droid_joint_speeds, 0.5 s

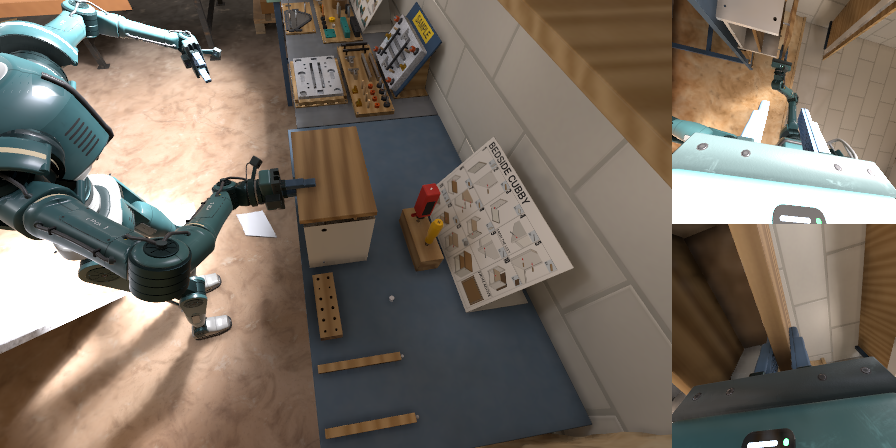R joints 87 52 -120 115 -20 -83 31, 573 -282 1099, 97 -26 0, -1 -3 100, 16. L joints 56 78 -80 85 2 77 155, 421 308 1102, 13 -99 2, -1 2 100, 42. Torso joints 491. Base. Camera 429 -762 1712, 22 49 -85, 92 -40 1

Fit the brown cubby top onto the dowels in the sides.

[-0.03, -0.01, 0.00, -0.02, -0.02, 0.00, 0.02, 1.00, 0.00, 0.00, 0.00, 0.00, 0.00, 0.00, 0.00, 0.62, 0.000, 0.000, 0.000, 0.000]
